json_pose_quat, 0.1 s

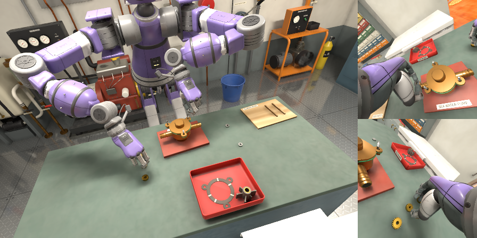R 496 -181 53, 0 0 -100, 88 47 0, 30, tips 15 24 124, 24 70 125, 6 69 125, -10 40 66. L 389 63 125, 0 0 -100, -96 -27 0, 5, tips 18 -32 107, 18 -60 108, 6 -45 64, -10 -42 58. Base. Camera 952 -94 607, -74 14 -66, 28 95 -12
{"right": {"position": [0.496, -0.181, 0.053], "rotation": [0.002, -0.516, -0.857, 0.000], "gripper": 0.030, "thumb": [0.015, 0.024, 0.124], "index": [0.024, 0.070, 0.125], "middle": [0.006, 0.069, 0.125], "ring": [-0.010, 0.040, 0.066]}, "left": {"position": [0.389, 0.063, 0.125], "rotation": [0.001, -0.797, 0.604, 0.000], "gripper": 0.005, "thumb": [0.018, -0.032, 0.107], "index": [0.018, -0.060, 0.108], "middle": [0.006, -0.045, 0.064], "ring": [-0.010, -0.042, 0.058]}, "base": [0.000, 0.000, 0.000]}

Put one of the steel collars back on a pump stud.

{"right": {"position": [0.496, -0.181, 0.052], "gripper": 0.031}, "left": {"position": [0.386, 0.056, 0.115], "rotation": [0.001, -0.815, 0.580, 0.000], "gripper": 0.000, "thumb": [0.017, -0.035, 0.105], "index": [0.019, -0.056, 0.106], "ring": [-0.010, -0.041, 0.058]}}
